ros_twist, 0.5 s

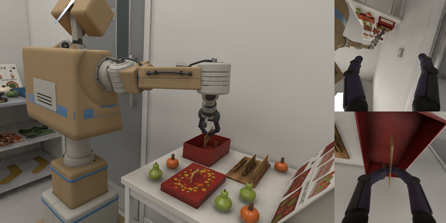R 415 -405 109, 43 16 -89, -25 97 5, 0, tips 0 -7 145, 0 7 146. L 333 263 366, 23 -91 -35, 91 32 -26, 126, tips 0 75 146, 0 -74 147. Base. Camera -451 -858 450, 75 61 -25, 64 -77 5

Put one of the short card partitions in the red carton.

right_twist: {linear: {x: 0.000, y: 0.000, z: -0.039}, angular: {x: 0.00, y: 0.01, z: -0.40}}
right_gripper: {position: 0.000}
right_thumb: {thumb_x: 0.000, thumb_y: 0.000, thumb_z: 0.000}
right_index: {index_x: 0.000, index_y: 0.000, index_z: 0.000}
left_twist: {linear: {x: 0.000, y: 0.001, z: 0.000}, angular: {x: 0.00, y: 0.00, z: 0.00}}
left_gripper: {position: 0.126}
left_thumb: {thumb_x: 0.000, thumb_y: 0.000, thumb_z: 0.000}
left_index: {index_x: 0.000, index_y: 0.000, index_z: 0.000}
cmd_vel: {linear: {x: 0.000, y: 0.000}, angular: {z: 0.000}}
